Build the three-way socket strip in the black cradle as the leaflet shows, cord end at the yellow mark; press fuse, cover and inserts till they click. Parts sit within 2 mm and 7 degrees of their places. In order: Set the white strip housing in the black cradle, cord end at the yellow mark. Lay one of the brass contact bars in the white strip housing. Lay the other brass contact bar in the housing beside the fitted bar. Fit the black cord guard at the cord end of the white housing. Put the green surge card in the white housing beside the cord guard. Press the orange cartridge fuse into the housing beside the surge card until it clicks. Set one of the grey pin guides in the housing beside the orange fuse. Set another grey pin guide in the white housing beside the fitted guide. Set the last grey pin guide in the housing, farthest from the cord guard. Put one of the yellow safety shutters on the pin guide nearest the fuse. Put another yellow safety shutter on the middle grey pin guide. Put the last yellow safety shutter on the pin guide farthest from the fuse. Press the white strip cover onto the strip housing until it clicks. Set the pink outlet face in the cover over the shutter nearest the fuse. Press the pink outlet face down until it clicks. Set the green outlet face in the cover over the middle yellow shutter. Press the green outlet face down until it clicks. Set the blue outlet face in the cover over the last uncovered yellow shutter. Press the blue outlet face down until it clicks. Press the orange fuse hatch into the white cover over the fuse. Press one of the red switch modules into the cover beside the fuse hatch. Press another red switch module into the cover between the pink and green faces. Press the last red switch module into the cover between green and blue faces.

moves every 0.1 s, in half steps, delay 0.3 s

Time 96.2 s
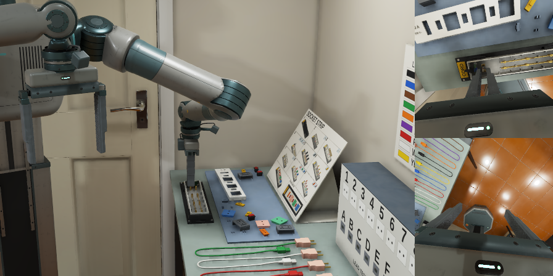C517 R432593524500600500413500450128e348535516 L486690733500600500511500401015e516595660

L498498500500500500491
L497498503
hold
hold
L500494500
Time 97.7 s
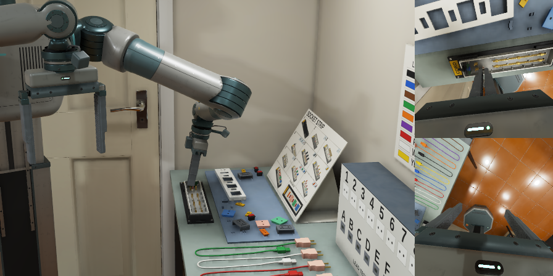C517 R432593524500600500413500450128e348536516 L486688727479598497512499401005e516591653

L494498501497500538500
L497500503498500533500
L496502501498500527500
L496502501498500517500
hold
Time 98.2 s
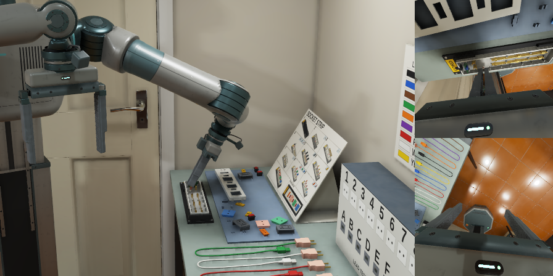C517 R432593524500600500413500450128e348536516 L486688726452587494512500401005e515594653

hold
L498498500
hold
hold
L498504500
L498508500
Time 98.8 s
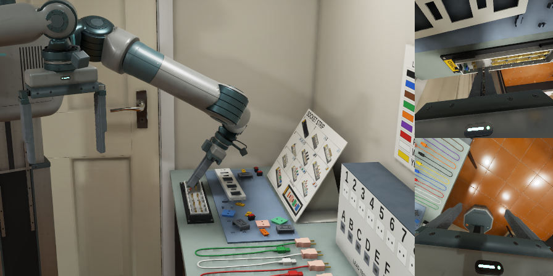C517 R432593524500600500413500450128e348536516 L486688726443582493512500401005e514597655

L502510501
L506510501
L509512502500500500500
L509512502
L508514500
L506514501
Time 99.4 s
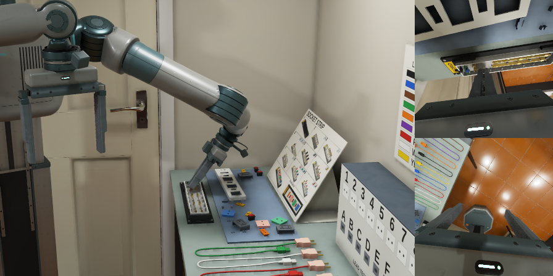C517 R432593524500600500413500450128e348536516 L487690726443582493512500401005e514598655

L504512501
L504512501e489520498
Le491516496
hold
hold
